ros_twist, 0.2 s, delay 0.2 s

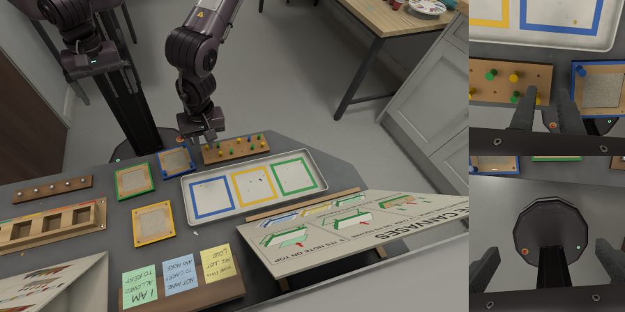R 307 2 995, 0 0 -100, 0 -100 0, 110. L 483 182 882, 0 0 -100, -17 -99 0, 23. Base. Camera 873 77 1415, -50 26 -83, 43 90 2

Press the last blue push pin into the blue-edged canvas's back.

right_twist: {linear: {x: 0.000, y: 0.000, z: 0.000}, angular: {x: 0.00, y: 0.00, z: 0.00}}
right_gripper: {position: 0.110}
left_twist: {linear: {x: -0.009, y: 0.227, z: -0.040}, angular: {x: 0.00, y: 0.00, z: 0.00}}
left_gripper: {position: 0.023}
cmd_vel: {linear: {x: 0.000, y: 0.000}, angular: {z: 0.00}}
